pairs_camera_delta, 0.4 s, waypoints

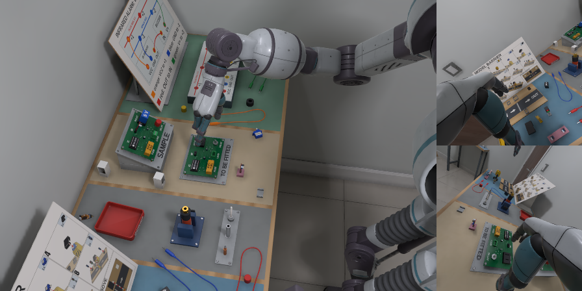R -29 -55 1363, -4 62 78, -47 68 -56, 66, tips 21 1 153, 21 120 154, 9 54 93. L -18 370 776, 0 64 77, 97 18 -15, 119, tips 21 13 152, 30 -130 154, 6 -130 154. Base. Camera 1091, 0 -64 -77

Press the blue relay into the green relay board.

R: position x=+48 y=-93 z=+54 rotation rx=+2.2 ry=+9.4 rz=+16.9 grip=-24 thumb thumb_x=+0 thumb_y=+18 thumb_z=+0 index index_x=+0 index_y=-18 index_z=+0 middle middle_x=+0 middle_y=+0 middle_z=+0 | L: position x=+0 y=+0 z=+0 rotation rx=-0.1 ry=+0.0 rz=-0.1 | base forward=+0 left=+0 turn_left=+0.0
